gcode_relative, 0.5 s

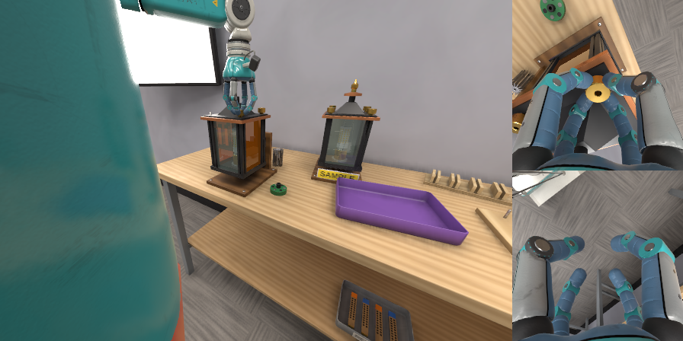R 275 -327 1094, 0 -1 -100, 24 -97 1, 41, tips 0 -27 123, 27 0 123, 0 27 123, -27 0 123. L 368 537 1029, -1 1 -100, -76 -65 0, 18, tips 0 16 123, 16 0 122, 0 -15 123, -15 0 123. Base. Head 57 24. Camera 127 78 1072, 49 77 -41, 84 -54 0

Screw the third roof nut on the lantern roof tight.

T1 G91 G1 X0.0 Y0.0 Z0.0 A0.0 B0.0 C0.0 S40.8
T2 G91 G1 X0.0 Y-0.2 Z-0.1 A0.0 B-0.2 C-3.0 S25.6
T2 M100 (thumb) 0.0 27.8 15.2
T2 M100 (index) 35.1 -1.0 23.3
T2 M100 (middle) 0.0 -35.6 24.5
T2 M100 (ring) -37.3 -1.0 24.9
